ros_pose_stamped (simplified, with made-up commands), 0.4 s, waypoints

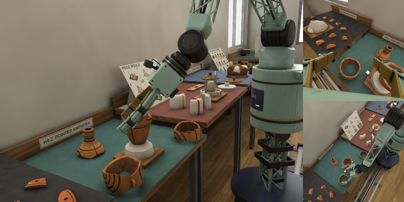R 900 477 943, 72 -3 -70, -10 -99 -7, 159. Base. Camera 924 1305 1235, -14 -96 -26, -99 16 -5
pose: {position: {x: 0.8997, y: 0.4767, z: 0.9432}, orientation: {x: -0.919, y: 0.060, z: -0.388, w: 0.011}}
gripper: {position: 0.1588}
base: {forward: 0.0000, left: 0.0000, turn_left: 0.000}

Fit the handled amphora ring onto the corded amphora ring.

pose: {position: {x: 0.8719, y: 0.5190, z: 0.8576}, orientation: {x: -0.900, y: 0.213, z: -0.370, w: -0.093}}
